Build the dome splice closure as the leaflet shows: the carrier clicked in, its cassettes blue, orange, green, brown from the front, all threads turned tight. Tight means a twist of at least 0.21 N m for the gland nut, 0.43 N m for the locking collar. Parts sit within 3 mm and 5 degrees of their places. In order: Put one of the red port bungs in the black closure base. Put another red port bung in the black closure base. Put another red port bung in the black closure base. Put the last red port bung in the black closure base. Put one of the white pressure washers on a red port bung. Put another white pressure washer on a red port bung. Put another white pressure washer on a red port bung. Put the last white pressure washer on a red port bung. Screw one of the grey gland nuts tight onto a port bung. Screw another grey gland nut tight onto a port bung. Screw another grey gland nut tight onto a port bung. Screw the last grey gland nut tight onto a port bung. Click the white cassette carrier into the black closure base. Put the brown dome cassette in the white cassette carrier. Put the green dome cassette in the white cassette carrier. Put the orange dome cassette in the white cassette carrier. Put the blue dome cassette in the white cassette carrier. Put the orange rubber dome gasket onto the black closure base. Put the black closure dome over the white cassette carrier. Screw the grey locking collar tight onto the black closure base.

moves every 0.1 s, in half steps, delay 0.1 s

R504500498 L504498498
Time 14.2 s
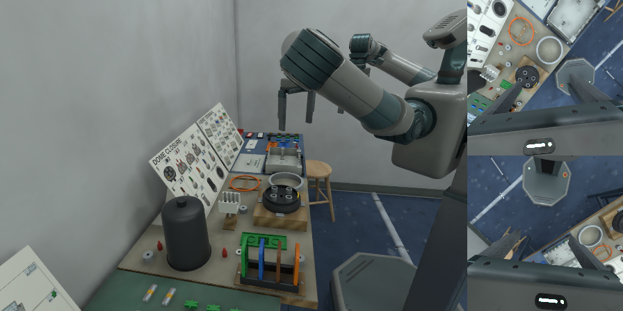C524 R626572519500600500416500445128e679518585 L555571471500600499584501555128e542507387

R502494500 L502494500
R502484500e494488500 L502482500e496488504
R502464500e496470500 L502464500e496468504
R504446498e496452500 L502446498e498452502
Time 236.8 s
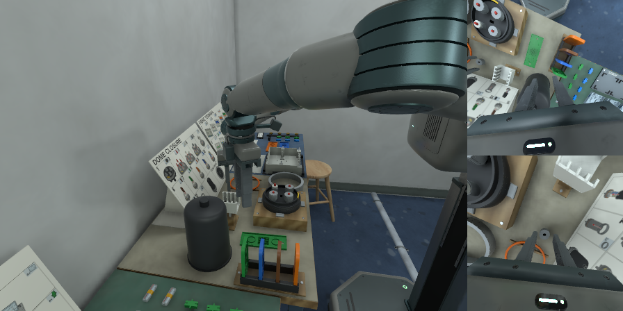C524 R496638469500600500401500490042e566552516 L502596388500600500537500407040e546504319

L481506462500402500500e504492496
L481508464500402500500e502500496
L483514467500402500500e499520490
L485520467498402500500e497530488
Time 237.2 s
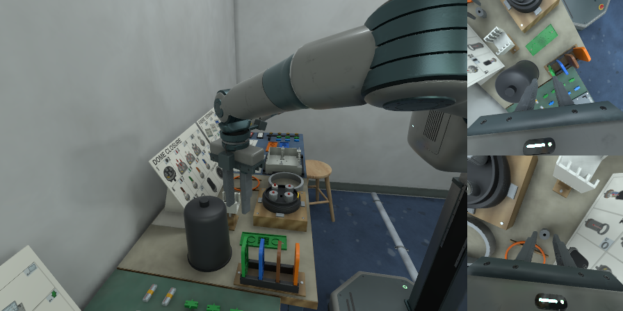C524 R496638469500600500401500490042e566552516 L498597381500600500586500449040e548503316

L488524473500410500500
L492526479500420500500
L497522490500436500500
L500518496498452500500
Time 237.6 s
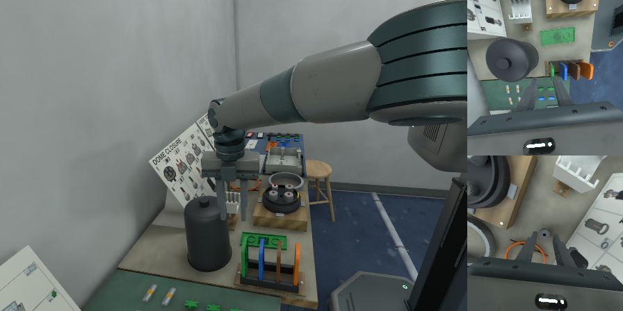C524 R496638469500600500401500490042e566552516 L496601376500600501600500493040e548506314

L502510500498472500500
hold
hold
hold
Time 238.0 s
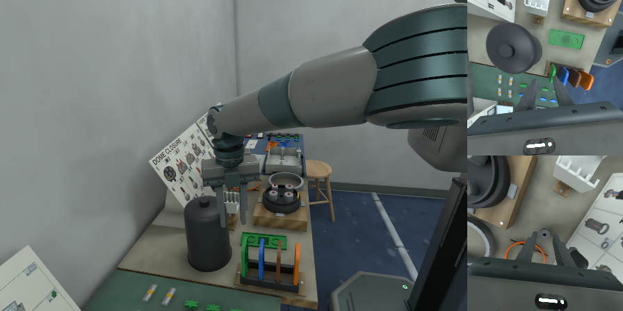C524 R496638469500600500401500490042e566552516 L496604375501600500599499514040e548507315

hold
hold
L504496504
L504496506
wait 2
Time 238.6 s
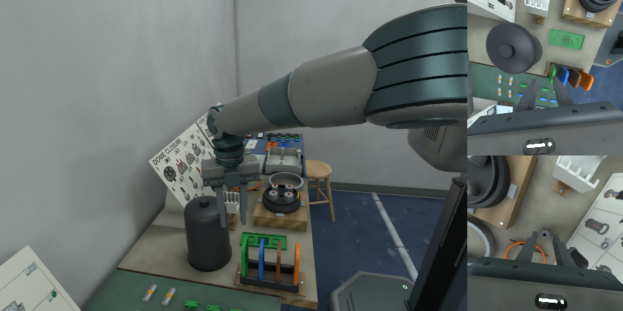C524 R496638469500600500401500490042e566552516 L496603376500600500599500514040e548507315

hold
hold
R504516502
R504534504
R504546504
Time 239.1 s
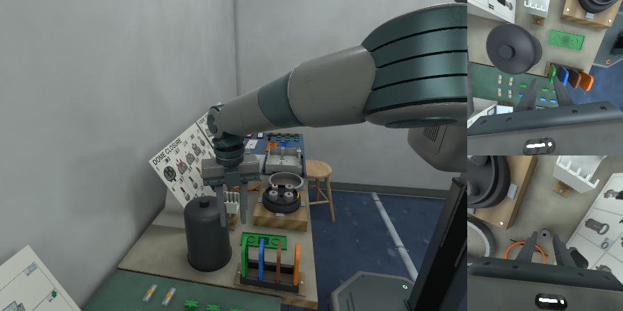C524 R496638469500600500401500490042e566552515 L496603376500600500599500514040e547507315

R504540502
R504528500
R502518500
hold
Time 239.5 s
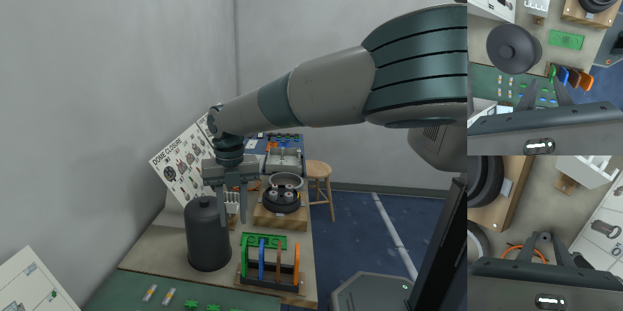C524 R496645470500600500401500490042e567556514 L496603376501600500599500514040e547507315

hold
R504500502
R504500502500500500476
hold
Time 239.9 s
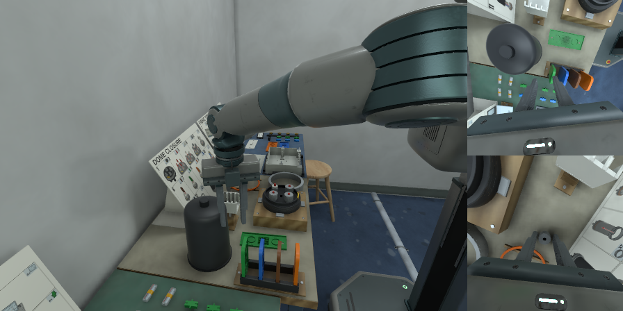C524 R496647469500600500401500490042e567557514 L496603376500600500599500514040e548507315

hold
hold
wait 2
R508478497500492500500
R517456493500480500500
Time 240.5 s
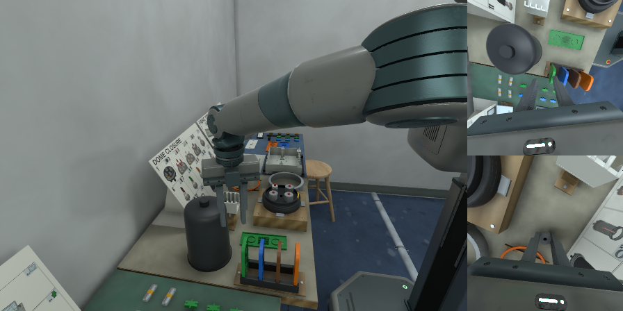C524 R496647470500600500401500490029e567557514 L496603376501600500599500514040e547507315

R535430485500460500500
R556418476500444500500
R575414468500434500500
R585418462500430498500
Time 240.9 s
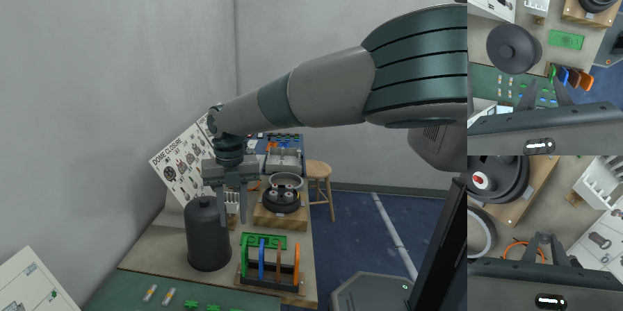C524 R503635466499600500407499462029e568550521 L496603376501600500599499514040e548507315

R591422459500428498500
R594426457500428498500
R596432455500428498500
R598438457500428496500
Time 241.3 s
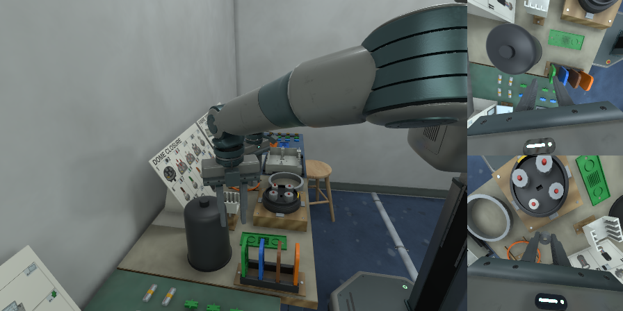C524 R518622459499600500430499428029e569542527 L496603376501600500599499514040e547507315

R594454457500432496500
R583472462500440498500
R560498473498458498500
R533516487498472498500
